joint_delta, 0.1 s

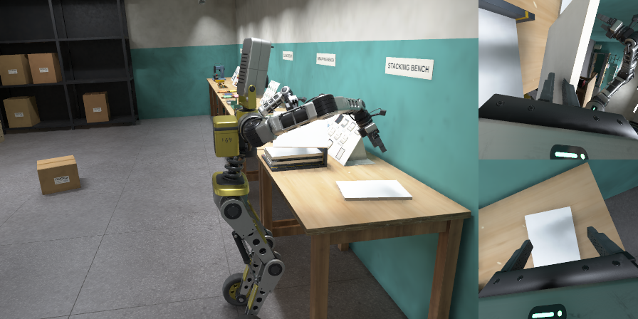R joints 117 26 -119 82 -92 68 -117, 608 -176 230, 48 -15 -86, -15 -98 8, 107. L joints 19 67 15 102 124 -98 25, 373 325 285, 16 -80 -58, -13 -60 79, 16. Torso joints 403. Base. Camera -162 -1706 700, 9 95 -30, 99 -10 -4

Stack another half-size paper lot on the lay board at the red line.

R500501500501499500501500 L370486665470506430464484
